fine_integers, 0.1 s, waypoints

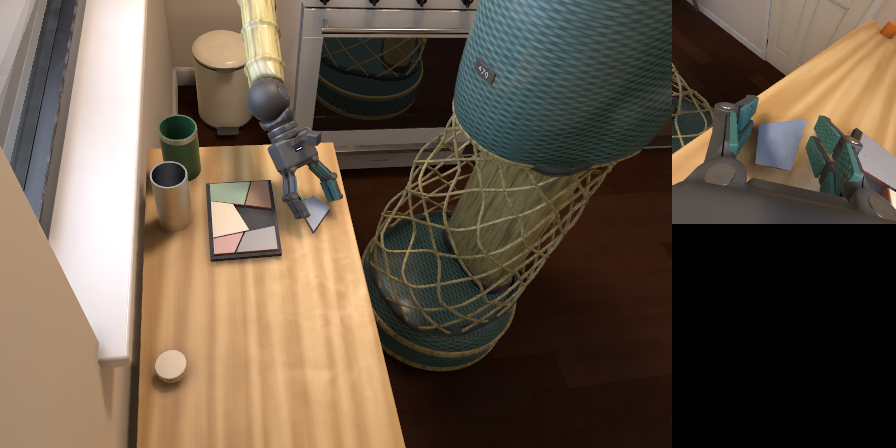R 578 34 37, -16 77 -61, 98 21 0, 74. Camera 976 651 925, -36 -49 -79, -88 45 12
57777,3412,3682,-14728,-18152,-7184,7387

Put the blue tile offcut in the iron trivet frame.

57755,3453,3698,-14763,-18124,-7079,4484
